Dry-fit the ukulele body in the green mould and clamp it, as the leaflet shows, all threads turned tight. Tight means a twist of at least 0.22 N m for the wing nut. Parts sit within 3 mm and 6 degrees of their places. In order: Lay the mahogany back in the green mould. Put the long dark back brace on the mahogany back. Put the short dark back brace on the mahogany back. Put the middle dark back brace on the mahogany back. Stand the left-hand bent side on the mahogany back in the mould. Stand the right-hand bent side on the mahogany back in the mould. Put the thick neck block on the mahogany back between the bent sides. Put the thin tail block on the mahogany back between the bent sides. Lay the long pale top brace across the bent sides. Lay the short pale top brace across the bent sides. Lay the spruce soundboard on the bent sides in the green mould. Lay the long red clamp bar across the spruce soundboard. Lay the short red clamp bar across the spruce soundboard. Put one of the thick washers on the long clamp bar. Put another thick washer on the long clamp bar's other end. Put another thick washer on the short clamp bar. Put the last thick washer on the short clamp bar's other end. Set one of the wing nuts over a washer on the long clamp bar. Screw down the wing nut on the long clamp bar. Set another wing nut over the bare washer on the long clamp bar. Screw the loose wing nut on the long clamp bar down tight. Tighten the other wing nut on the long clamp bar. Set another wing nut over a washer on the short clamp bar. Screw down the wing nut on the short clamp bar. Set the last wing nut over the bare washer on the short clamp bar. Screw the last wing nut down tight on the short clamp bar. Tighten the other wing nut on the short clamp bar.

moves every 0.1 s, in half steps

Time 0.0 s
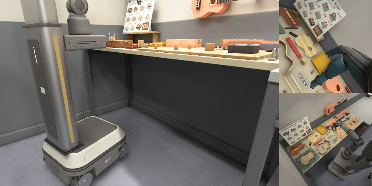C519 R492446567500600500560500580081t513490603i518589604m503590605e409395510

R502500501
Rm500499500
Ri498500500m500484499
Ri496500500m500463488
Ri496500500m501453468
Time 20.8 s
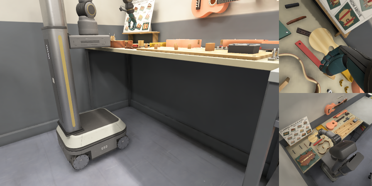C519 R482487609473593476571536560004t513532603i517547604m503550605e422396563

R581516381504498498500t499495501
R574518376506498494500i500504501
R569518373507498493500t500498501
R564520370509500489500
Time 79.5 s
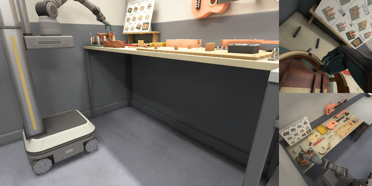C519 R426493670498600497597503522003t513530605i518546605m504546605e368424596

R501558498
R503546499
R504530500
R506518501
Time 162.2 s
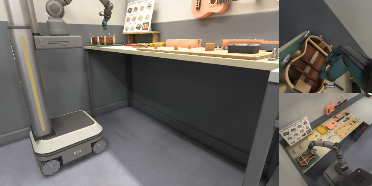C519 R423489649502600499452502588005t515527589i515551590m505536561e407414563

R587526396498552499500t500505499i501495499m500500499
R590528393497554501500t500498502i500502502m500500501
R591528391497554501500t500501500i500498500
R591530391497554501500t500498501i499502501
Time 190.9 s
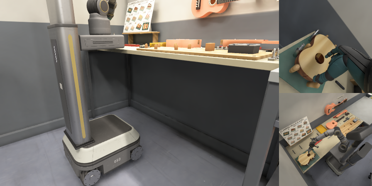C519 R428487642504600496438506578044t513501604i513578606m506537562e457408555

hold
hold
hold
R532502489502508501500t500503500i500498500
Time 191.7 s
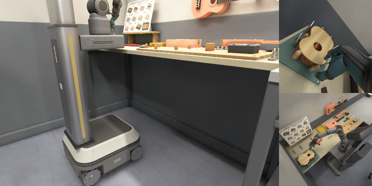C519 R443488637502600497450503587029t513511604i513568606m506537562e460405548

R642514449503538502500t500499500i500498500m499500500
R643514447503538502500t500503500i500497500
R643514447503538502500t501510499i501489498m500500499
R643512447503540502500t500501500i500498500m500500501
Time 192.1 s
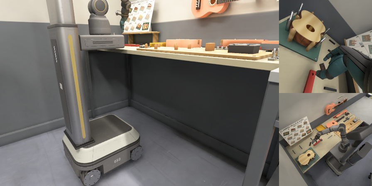C519 R466491628500600500470500595020t513517604i514561605m505537561e464403539

R643512447504540500500t499499500
R643512447504540500500t499497500m500500501
R643514447504538500500
R643514447504538500500
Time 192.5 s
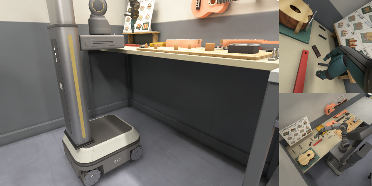C519 R489493620499600502491498600024t513514604i513564606m505537563e469403533

R639514450504538500500
R619512456503532499500
R598508464503526499500
R561506477
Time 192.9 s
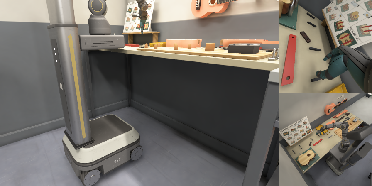C519 R508495613500600504509496600024t513514604i513564606m505537563e474406529

R533502488501510498500
hold
hold
R500500500500500500500
hold
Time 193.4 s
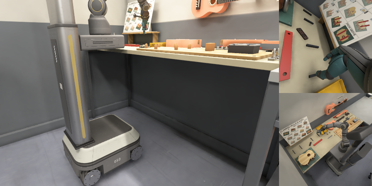C519 R510495612501600504512495599024t513514604i513564606m505537563e474406529

B500497500
B500489500
R501498498 B499476500
B499463500
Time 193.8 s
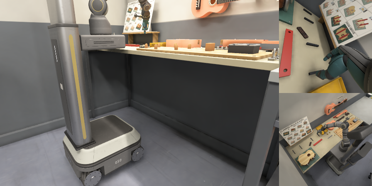C519 R513495609501600504511496599024t513514604i513564606m505537563e477406525

B499453500
B499445500
B499439500
B499436500
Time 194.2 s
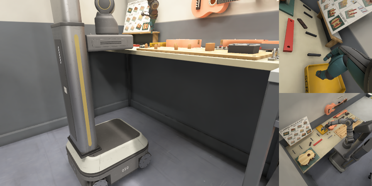C519 R527495590500600504511496599024t513514604i513564606m505537563e491406507

B498436500
B498438499
B499442499
B499449500
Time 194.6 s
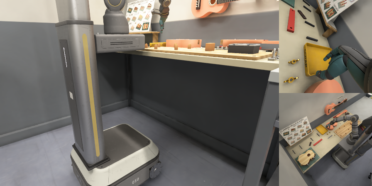C519 R543495568500600505512495599024t513514604i513564606m505537563e507406486

B499459500
B499470500
B500483500
hold
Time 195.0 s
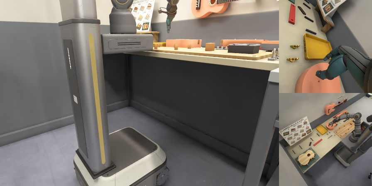C519 R552495557500600505512495599024t513514604i513564606m505537563e516406475

hold
hold
hold
hold
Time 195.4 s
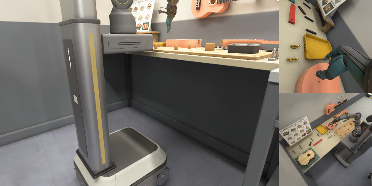C519 R551495558500600504512496599024t513514604i513564606m505537563e516406475

hold
R527502491500506500500
R557504481502514501500
R590506469503522499500
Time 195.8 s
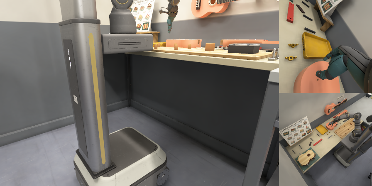C519 R553495557501600504513495599024t513514604i513564606m505537563e517407474

R611508461503528499500
R623510456504532498500
R627512454504534498500
R630512453504534498500
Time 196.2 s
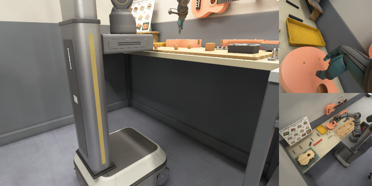C519 R573496550502600506530493595024t513514604i513564606m505537563e522410473

R629512455503534499500
R629512455503532499500
R627514454502532497500
R627516454502534497500
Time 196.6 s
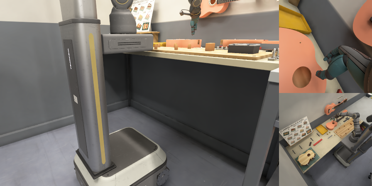C519 R594499543503600508547492588024t513514604i513564606m505537563e528416474

R627520454502534497500
R624526455505536496500
R623532456505536496500
R621536457503536495500
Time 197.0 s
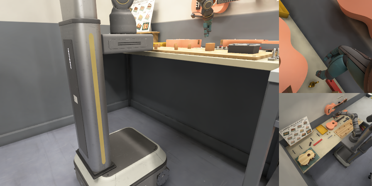C519 R615502535506599509563489577024t513514604i513564606m505537563e535425476

R615540458503536495500
R599536465503530495500
R578530473503524495500
R548518483502516497500
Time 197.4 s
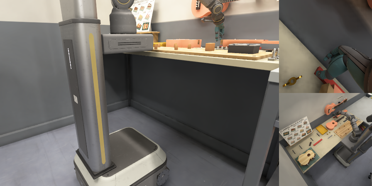C519 R632508529510599509576487564024t513514604i513564606m505537563e541438479

R524508491
hold
hold
hold
hold
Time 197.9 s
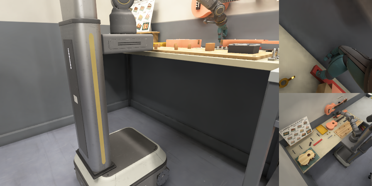C519 R635509528511599509578486561024t513514604i513564606m505537563e541441480

R500500500
R500502500
R501510498
R504520498
R504534498498500499500
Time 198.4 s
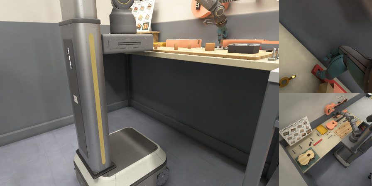C519 R635512528511599509578486561024t513514604i513564606m505537563e542442480

R504544498
R501544498
R500536500
R500522500
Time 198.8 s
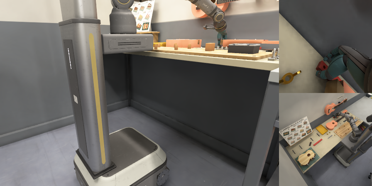C519 R635518528511599508578486561024t513514604i513564606m505537563e543447480

hold
hold
hold
Rt500505501i499494500
hold
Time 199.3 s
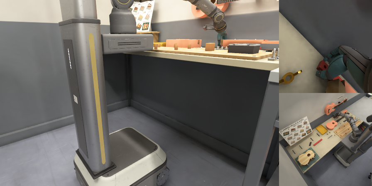C519 R635519528511599508578486561023t513514604i513563606m505537563e543447480

Rt500505500i500494500
Rt500507500i500493500
Ri500493500
Rt500503500
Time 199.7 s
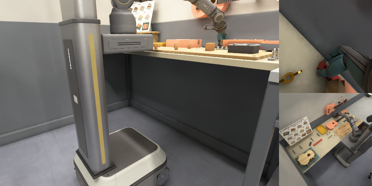C519 R635518528511599508578486561016t512518605i512556606m505537563e543447480

Rt500506498i501493498m500500499
Rt501512497i502488496m500500497
Rt502517496i503485495
Rm500500497
R495502504t501517496m500500497
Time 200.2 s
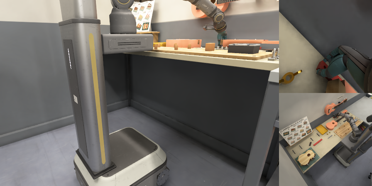C519 R635519528511599508578486561014t513519605i514554606m505537559e543447480

R489500514
R477500530m500500497
R465500544
R457500554
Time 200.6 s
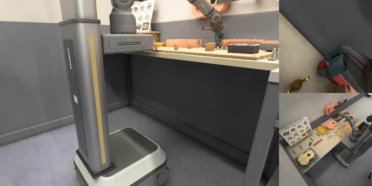C519 R631519532511599508578486561014t511519605i514554606m505537556e542445482

R453500558t503516496i501485495m500500498
R453500558
R452500559
R456500555t504516496m500501498
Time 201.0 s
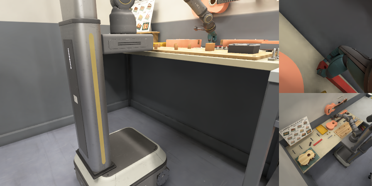C519 R625519541511599508578486561014t512519605i513554606m505537554e539440487

R463502548
R475502534
hold
hold
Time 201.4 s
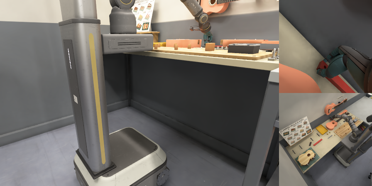C519 R620519547511599508578486561014t512519605i513554606m505538553e537438491

hold
hold
Rt502512498i502489497
Rt501504499i501496499
Rt500499500i500501500
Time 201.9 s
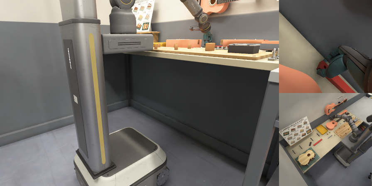C519 R620519547511599508578486561015t512519605i513556606m505538553e536438491

Rt500498500i500501500
Rt500498500i500501500
Rt500497500i500501500
Rt500493500i500506499m500500501
Rt501491500i500509499m500499505
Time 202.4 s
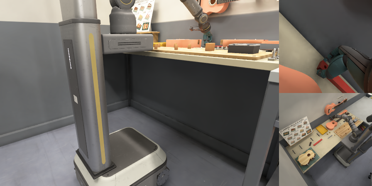C519 R620519547511599508578486561020t512517604i513561605m505538553e536438491

Rt501490500i500506499m500500505
Rt501491500m500500505
R500500500m500500505
R500490500m500499504
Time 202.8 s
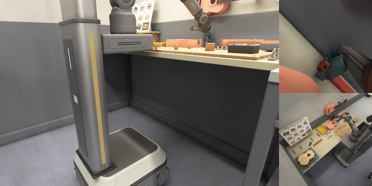C519 R620519548511599508578486561028t513510604i513565605m505537560e536438491

R500480500i500500501m500499503
R500470500t500499501
R500468500t500505500
Rt500506500
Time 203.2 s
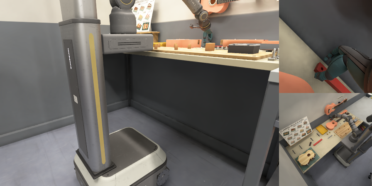C519 R620514548511599508578486561028t513510605i512565606m505536562e535436491

Rt500505500
hold
R501496498
hold
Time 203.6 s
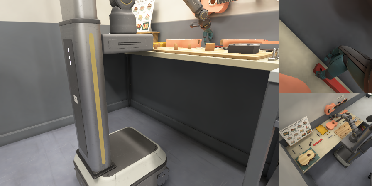C519 R620514548511599508578486561025t513513605i512565606m505536562e535435491

hold
R509490482497502498500
R520482463493502493500
R537474440487502490500
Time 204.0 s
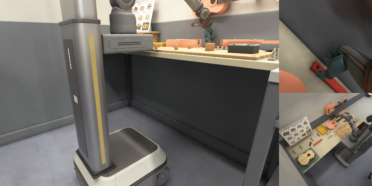C519 R622512544513599506578486561025t513513605i512565606m505536562e535434491

R548474426483502485500
R558482421480502483500
R565492425480504483500
R560500436481504486500
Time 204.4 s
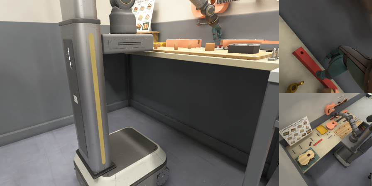C519 R631509532522597495578486561025t513513605i512565606m505536562e536434489

R550504453486502489500
R531502472
hold
hold
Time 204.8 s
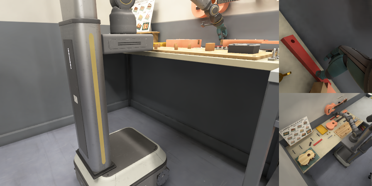C519 R636510527525596490577486562025t513513605i512565606m505536562e538438488

hold
R500500500
hold
hold
hold
R499500502
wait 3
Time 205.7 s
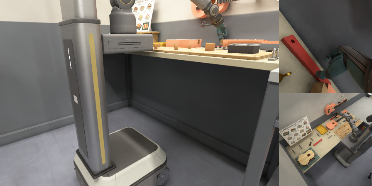C519 R636510527526596490577486562025t513513605i512565606m505536562e538438488

R501512498
R501524498498500499500
R501536498
R500542500
